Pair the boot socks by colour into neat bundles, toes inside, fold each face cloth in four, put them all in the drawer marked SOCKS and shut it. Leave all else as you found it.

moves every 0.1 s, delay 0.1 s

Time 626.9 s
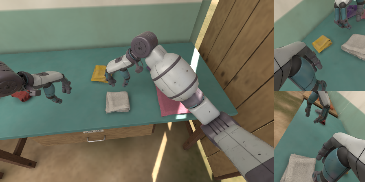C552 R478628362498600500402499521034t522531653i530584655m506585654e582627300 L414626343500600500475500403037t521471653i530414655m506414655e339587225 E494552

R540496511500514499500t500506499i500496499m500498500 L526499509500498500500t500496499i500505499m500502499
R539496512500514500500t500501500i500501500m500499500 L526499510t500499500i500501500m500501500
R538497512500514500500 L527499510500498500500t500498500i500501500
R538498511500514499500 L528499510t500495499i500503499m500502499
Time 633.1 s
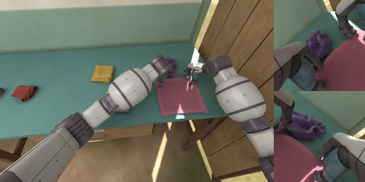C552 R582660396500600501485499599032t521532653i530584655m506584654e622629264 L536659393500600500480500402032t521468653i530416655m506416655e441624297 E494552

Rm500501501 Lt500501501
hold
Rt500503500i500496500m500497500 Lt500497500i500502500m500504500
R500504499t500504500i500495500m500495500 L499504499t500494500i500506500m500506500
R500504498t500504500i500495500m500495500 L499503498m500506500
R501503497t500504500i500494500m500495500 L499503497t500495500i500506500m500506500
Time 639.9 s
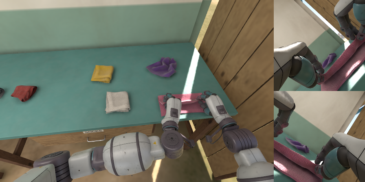C552 R585652350493570571488429569011t522543653i530574655m506575655e613636182 L540651347493570571478569431010t522456653i530426656m506425655e424643268 E494552

R500499497t500487501i500512499m500510500 L501498497i500488499m500490500
R500499497t500495500i500507500 L500498497t500505500i500495499
R500498496 L500499496i500500499
R500498496 L500499496
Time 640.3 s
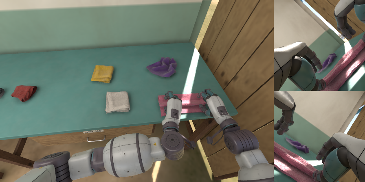C552 R585651348493570571488429569034t521531653i530585654m506585655e613635180 L540650345493570571478568431034t521469653i530415654m506415655e424643267 E494552

R500498497 L501498497
hold
hold
R500500500 L500500500
hold
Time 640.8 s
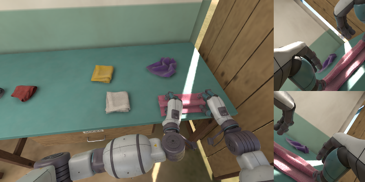C552 R585651348493570571488429569034t522531653i530585654m506585655e613635180 L540650344493570571478568431034t521469653i530415654m506415655e425643267 E494552

Rt500501500m500498500 Lt500499500i500501500m500502500
R500498501498500500500t500505500i500496500m500495500 L499498501498500500500t500496500i500504500m500505500
R500496503495500500500i500493500m500494499 L499496503495499499500i500504500m500505500
R500493505492501500500i500496500m500494499 L499493506491498498500t500496500i500505500m500505500e506498506
R500493507489502500500t500503500i500496500m500495500 L499492508489497497500t500497500i500505500m500505500e508497507
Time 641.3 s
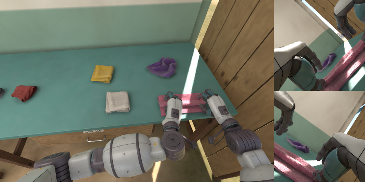C552 R585650348493573568488432572025t522535653i530580654m506580654e615635183 L540649345493573568479565427026t522466653i530419654m506420655e426643268 E494552

R500492507488502500500t500503500i500497500 L499492509488497497500t500497500i500505500e509498507
R501493507487501500500t500503500 L499493508488498497500t500497500
R500494507487501500500t500499500i500501500 L499494508488498497500t500496500
R500495508488501500500t500504499i500498499m500498499 L499495509488497497500t500498500i500501500m500501500
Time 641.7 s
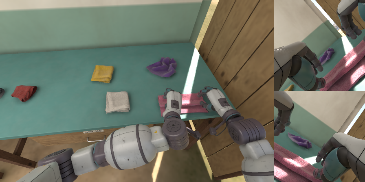C552 R586647351494584554490446583018t522538653i530577654m506576654e620635192 L540646348494584554485552416018t522462653i530424654m506424655e430642271 E494552

R500497508488501499500t499500500i500499500m501500500 L499498509488497497500t500494499i500505499m500503499
R500498509487501499500t500501500i500500501m500499500 L499498510488498498500t500499500i501500500m500501500
R500499510487501499500t500506498i500497499m500498499 L499499510488499498500i500499500m500499500e509495511
R500500511487501498500t501514496i500492497m500496498 L499500511487500499500
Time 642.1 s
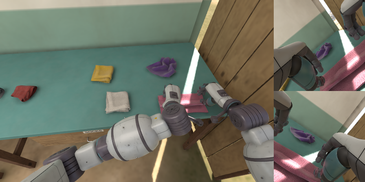C552 R585647354496593538491462592017t521539653i530577655m506575654e626634206 L539646351496593537490537408012t522458653i530426654m506426654e434642273 E494552

R500501511487500499500t500501500i500499500m500501500 L499501512487500499500m500499500
R500502511487500499500t500498501i500500501m500501501 L500501513488500498500
R500504511487500499500t500501500i500499500m500499500 L499504512488500498500
R500505510488500498500t500496502i500502501m500502501 L499505511487500499500
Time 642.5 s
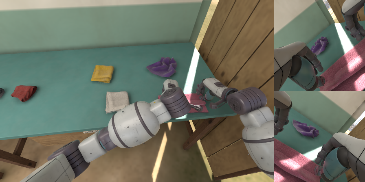C552 R585648357498598519490480598010t522543652i530573654m506574654e631631221 L539647355498598520490519402015t522459653i530425654m506424654e438640277 E494552

R500506509488500498500i500503501 L500506509487500499500
R500507507488500499500 L500508508488500499500
R501509505490500499500 L500510505491500499500
R500512502494500500500 L500512502495500499500e500499501
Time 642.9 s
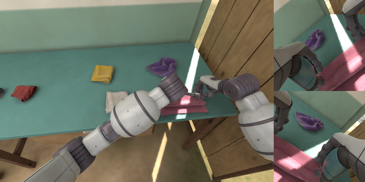C552 R585651360500600502490498599015t522540653i530575655m506576655e633628233 L539650358499600501490501400015t522459653i530425654m506424654e443638279 E494552

R500513500497500500500 L499513500498500499500
R500512500 L499512500
R500508500 L500508500500500500500
hold
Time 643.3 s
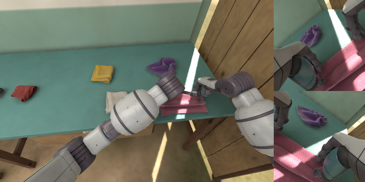C552 R586656360500600498490502599016t522540654i530575655m506576655e632629234 L539655359500600498490498400015t522459653i530425654m506424654e442639279 E494552

hold
hold
hold
R500501500 L500501500
R500502500 L500502500
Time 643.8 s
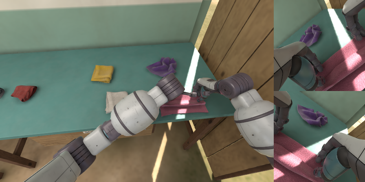C552 R586657360500600498490502599016t522540654i530575655m506576655e632629234 L539656359500600498490498400015t522459653i530425654m506424654e442639279 E494552

R500503500 L500503500
R500503500 L500503500
R500503500 L500503500
R500503500 L500503500
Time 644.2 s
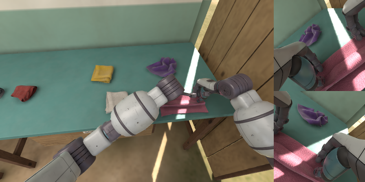C552 R586658360500600498490502599016t522540654i530575655m506576655e632630233 L539657359500600498490498400015t522459653i530425654m506424654e442639278 E494552

L500503500
Lt499501500
R500502500t500500499
L500502500
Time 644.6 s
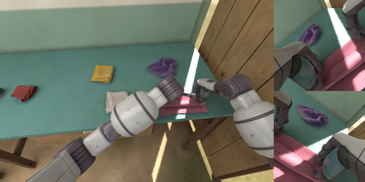C552 R586658360500600498490502599015t522540653i530576655m506576655e632630233 L539657359500600498490498400015t521460653i530425654m506424654e442639278 E494552

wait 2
Lt500501501
Rm500499500
Ri500499500
R500502501499500500500t500503499i500497499m500498499 L500502500499500500500i501499501
R500502501497500500500t501505499i500495499m500498499 L500502500498500500500
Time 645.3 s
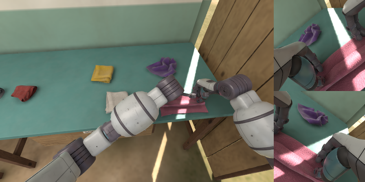C552 R586658360500600497490503599015t521540652i530575655m506575654e632630234 L539657359500600497490497400014t522459653i530424655m506424654e442639278 E494552

R500502501496500500500 L500503501498500500500
R500502501496500499500 L500503501498500501500m500500501
R500502501t500502500m500499500
R500502501499500500500t500501500 L500502500t499502501
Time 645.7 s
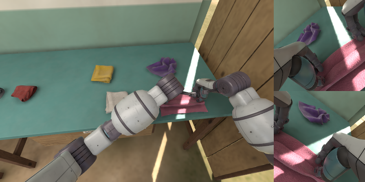C552 R586659360501600493490507599009t522543652i530571654m506574654e632629237 L539657359499600495490495401014t522459653i530424655m506425655e443639279 E494552

Rt500500501i500501500 Lt499502500i499500499
Rt500499500
Lt499503500m500499500
Rt500499500
hold
Rt500499501 Lm500499500
R500502499t500498501i500501501m500500501 Lt500504500i500498501m500497500
R500502498t500493501i500507501m500506501 L499503499t500508500i500493501m500493500
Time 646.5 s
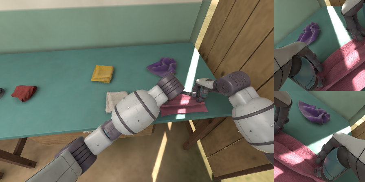C552 R585658360501600492490508599010t522543653i530572654m506573654e632629237 L539657359499600495490495401016t521460653i529424654m506424654e443639279 E494552

R501502497t500484501i500517501m500515501 L499503497t500513500i501489501m500488500
R501503497t500479501i500521501m500515500 Lt500518500i501484500m500484500
R500502497t500480500i500520500m500518500 L500502497t500520500i501482499m501482500
R500502498t500484500i500517500m500517501 L500503497t500521499i500480499m501481500
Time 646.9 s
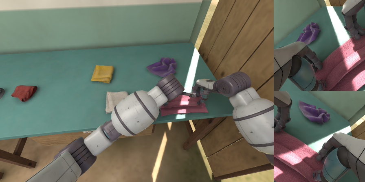C552 R586658359501600492490508599041t521526653i530588654m506587654e633629236 L539657358499600495490495401044t521475653i530411654m506409654e443639278 E494552

R501503498t500488500i500515500m500515501 L499503497t500517499i500482499m501484499
R501503498t500489500i500512500m500511501 L499503497t500513499
R501503498m500508500 L499502497t500495500i500502500m499501500
R501503498m500505500 L500502497t500483501i499512501m499508501
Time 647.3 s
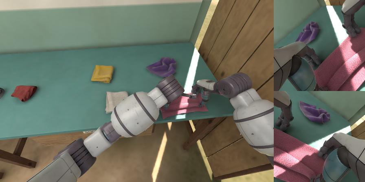C552 R586658358501600493490507599066t522514653i530600654m506601654e633629235 L539658356499600495491495401073t522488652i530395653m507394653e442640277 E494552

R501503497t500507500i500499501m500501501 L500502498t500475499i499517500m499511500
R501503497t500517499i500492500m500496500 L500502498t501477498i500515500m500509500
R501503497t501523498i500486500m500492500 L500503498t501483497i500509499
R501503497t501520497i500486498m500492499 L500503498t500492499i500505500m500505500
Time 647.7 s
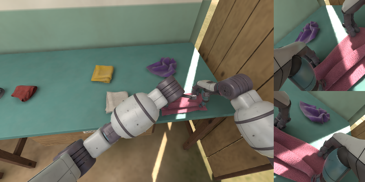C552 R586658357501600493490507599049t522528652i530595654m506599654e633629233 L539658355499600494490494401035t522464651i530413654m506406653e442640277 E494552

R501502497t501512498i500491499m500493500 L500502498t500499500i500501500
R501502497t500503500m500495500 L500502498t500502501
R500502497t499497501 L500502498t500504502m500502501
Rt499496502i500500501 Lt500506502i500499501
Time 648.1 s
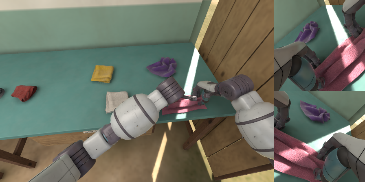C552 R586659356501600493490507599032t522537651i530586653m506592653e634629232 L539658354499600495490495401030t522462651i530414654m506409654e442641276 E494552

Rt499496501m500498501
Rt500497501i500501501
Lm500501500
hold
Rt500498500 Lt499505502
R501502500t499500500m500498500 L500502500t499503502
R501499500t500504500i500498500m500497500 L500500501t500499500i500503499m500502499
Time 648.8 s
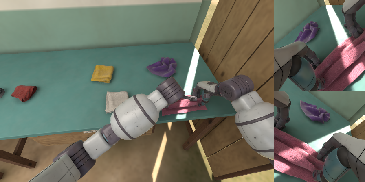C552 R586658356501600493490507599036t522532653i530587654m506591654e634628232 L539658354499600495490495401032t522464652i530413655m506411654e442641276 E494552

R500495500t501510498i500495499m500496499 L500496501t500497499i500505499m500503499
R500490501t501512498i500493499m500495499 L499491502t500498500m500503500
R500486503t500507498 L499486503t500499500i500501500m500501500
R500485503t500501500i500499500m500498500 L500485502t500501500
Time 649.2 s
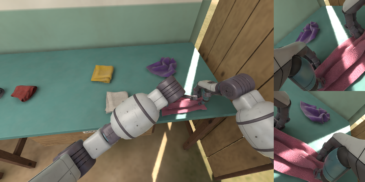C552 R586655355501600492490508599021t523542651i530581653m506586653e634627234 L538655354499600495490495401026t522462652i530417654m506414654e442640277 E494552

R500487502t499497501 L501487501t500502500
R500491501t499487502i500506501m500501501 L500491501t499508501i500498501m500501501
R500494501t499488502 L500494501
hold
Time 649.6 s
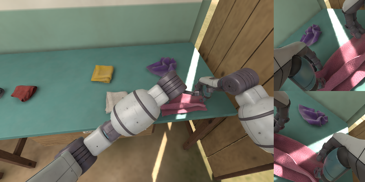C552 R586651356501600492490508599028t522536652i530583654m506585654e635626236 L538650355499600495490495401032t521466653i530415655m506414654e443639279 E494552

hold
R500500500 L500500500
hold
Lt501500500
R500498499501500500500 L500495499
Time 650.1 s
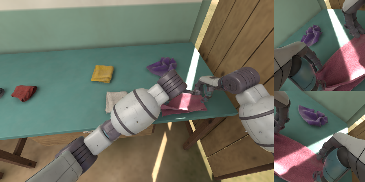C552 R586650357501600492490508599035t521530653i530586654m506586654e635626236 L538650355499600495490495401035t521470653i530414655m506414655e444639279 E494552

R500495499502500500500 L500487498
R500490497503500500500 L500479497500501500500
R500487495504500501500 L500475497500502500500
R500486494505500501500 L500478497500505500500
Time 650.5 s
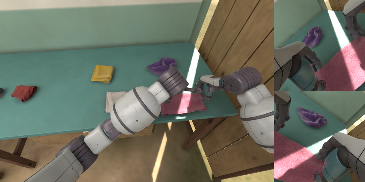C552 R586647356500600496490504599036t521530653i530586654m506586654e636626234 L538643354499600495490495401035t522470653i530414655m506414655e445637281 E494552

R501488494505500500500 L500486497501509500500
R501492493505500500500 L499493498501512500500
R501496492505500501500 L497495499501513499500
R502497491505500501500 L496496499501513499500
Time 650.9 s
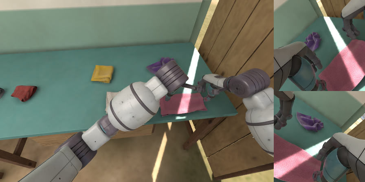C552 R586642354500600504490496599036t521530653i530586654m506586654e637626227 L538638353499600497476496403035t522470653i530414655m506414655e441636283 E494552

R503498490505500500500 L496496498501513499500e483495504
R504499488505500500500 L497497498500513499500
R505499487506500501500 L496497499500513499500
R506498486506500501500 L496498499501513500500
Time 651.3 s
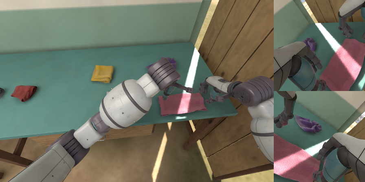C552 R588641349499599511490489599036t521530653i530586654m506586654e636627217 L537636352499600498457498410035t522470653i530414655m506414655e434634284 E494552

R507498485505500500500 L496498499501513500500
R507499485505500500500 L498499499501513499500
R507500485505500500500 L498500499501512499500
R507500485505500501500 L499501499500512499500
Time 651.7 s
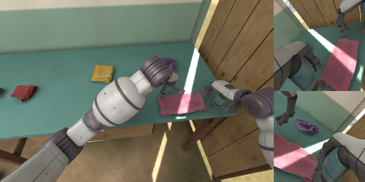C552 R591641343498598519490480598036t521530653i530586654m506586654e634627204 L535635352499600500441500419035t522470653i530414655m506414655e428632285 E494552

R507500484505500501500 L500500499500513499500
R508501485505500500500 L500501499500513499500
R507501485505500500500 L500501499500513499500
R506501486504500500500 L501502499500513500500
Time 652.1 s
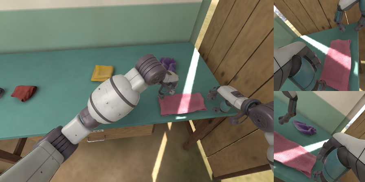C552 R594640337497596527491473596036t521530653i530586654m506586654e631626191 L535636351500600500427500432035t522470653i530414655m506414655e424630287 E494552

R506501487503500500500 L500502499500513500500
R507502487 L501504499500513499500
R507503487501499501500 L501504500500513499500
R507502487 L501504500500513500500
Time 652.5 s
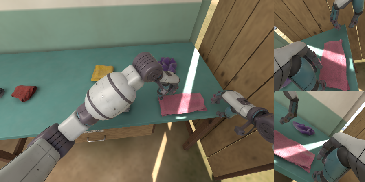C552 R596641332497595530491470595036t521530653i530586654m506586654e630624184 L536637351500600501416501446035t522470653i530414655m506414655e422628288 E494552

R507503487501500500500 L501504499500512500500
R507504487 L502505499499512499500
R507505487501500500500 L502506499499513499500
R507506487501500500500 L502506500500513500500
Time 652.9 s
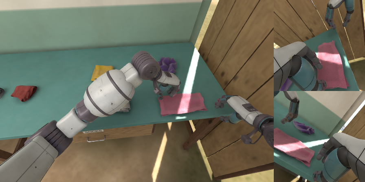C552 R600642326497595532490468594036t521530653i530586654m506586654e629620174 L536639351501600500406501465035t522470653i530414655m506414655e420626290 E494552

R508506487501500500500 L502507499500513500500
R507505488501500500500 L503506499500512499500
R506505489501500500500 L503506500500510499500
R505504492 L502505500500508500500
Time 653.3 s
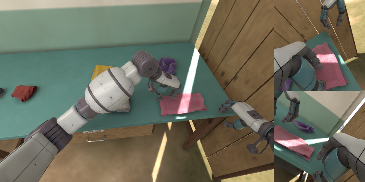C552 R603644321497594534490466594036t521530653i530586654m506586654e627616166 L537641350502600500402502482035t522470653i530414655m506414655e421624292 E494552

R504503494 L501504499500506500500
R502502497 L501503500
hold
hold
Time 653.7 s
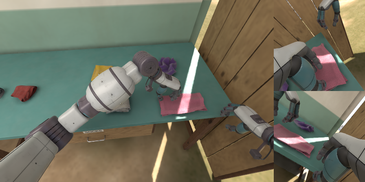C552 R604645318497594534490466593036t521530653i530586654m506586654e627615164 L538643350502600501401502490035t522470653i530414655m506414655e421624293 E494552

hold
L500503500
L501507500
L502512500
L503515500
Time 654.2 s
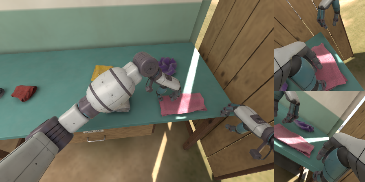C552 R604645318497594534490466594036t521530653i530586654m506586654e627615164 L538645350502600500401502489035t522470653i530414655m506414655e421624292 E494552

L503517500
L502517500
L502514500
L501512500
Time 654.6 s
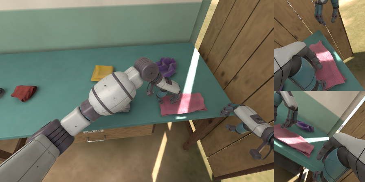C552 R604645318497594534490466594036t521530653i530586654m506586654e627615164 L539652350502600500401502489035t522470653i530414655m506414655e422627290 E494552

L501509500
L501507500
L501503500499501500500
hold
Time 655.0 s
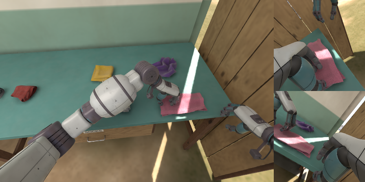C552 R604645318497594534490466594036t521530653i530586654m506586654e627615164 L540655350502600500401502489035t522470653i530414655m506414655e423627289 E494552

L500500500500500500500
hold
hold
L500501500
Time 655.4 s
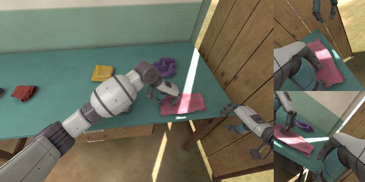C552 R604645318497594534490466594036t521530653i530586654m506586654e627615164 L540656350502600500401502490035t522470653i530414655m506414655e423627289 E494552

L500503501
L500504500
L500503500
L500503500
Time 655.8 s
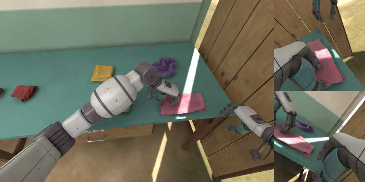C552 R604645318497594534490466594036t521530653i530586654m506586654e627615164 L540657350502600500401502490035t522470653i530414655m506414655e423628289 E494552

L500503500
L500504500
L500504500
hold
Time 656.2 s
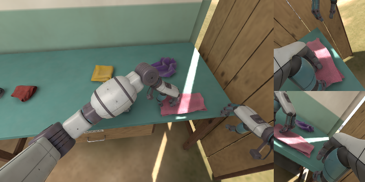C552 R604645318497594534490466594036t521530653i530586654m506586654e627615164 L540658350502600500401502490035t522470653i530414655m506415655e423628289 E494552

hold
Lt500499501i500501500
hold
R500500500
Lt499500500
Lt500496500i500503500m500502500
L501502501t500493500i500506500m500505500
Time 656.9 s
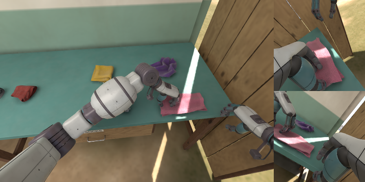C552 R604645318497594534490466594036t521530653i530586654m506586654e627615164 L540658350502600500401502490034t521469654i530415655m506415655e423628289 E494552

L502503501i500506500
L503503501t500493499i500507499m500505500
Lt500493499i500507499m500505500
L502503500i500506500m500505500
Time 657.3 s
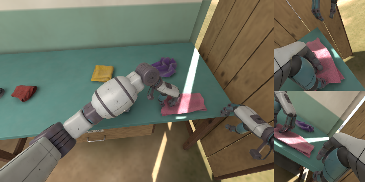C552 R604645318497594534490466594036t521530653i530586654m506586654e627615164 L541658351502600500401502490021t521462654i530422655m506420654e424628289 E494552

L503502500t500495500i500505500m500505500
L503502500t500496500i500505500m500505500
L503503500t500496500i500506500m500505500
L503503501t500495500i500506500m500505500
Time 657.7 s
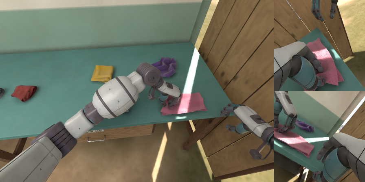C552 R604645318497594534490466594036t521530653i530586654m506586654e627615164 L542658351502600500401502490011t521458654i530427655m506426655e425628289 E494552

L504503501t500494500i500507500m500505500
L504503500t500498500i500507500m500505500
L503503500t500498499i500508499m500506500
L502503500i500507498m500506499
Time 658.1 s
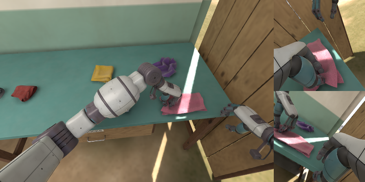C552 R604645318497594534490466594036t521530653i530586654m506586654e627615164 L543658351502600500401502490006t521459655i530433656m506431655e426628290 E494552

Li500504499m500506500
L500503500m500506499
Lt501487497i500507498m500502499
Lt502479494i499512495m500504497
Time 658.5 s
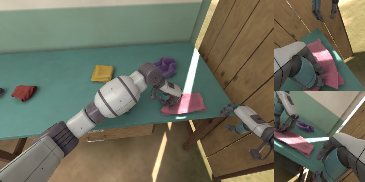C552 R604645318497594534490466594036t521530653i530586654m506586654e627615164 L544658351502600500401502490004t521461655i530436655m506436655e426628290 E494552

L500502500t502473492i499516494m501506496
L500502500
hold
hold
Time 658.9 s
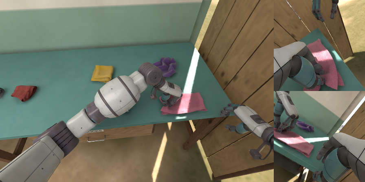C552 R604645318497594534490466594036t521530653i530586654m506586654e627615164 L544658351502600500401502490002t521459655i530438655m507436654e426628290 E494552

L500498500
L502492500
L504485501
L507480501
L508480501
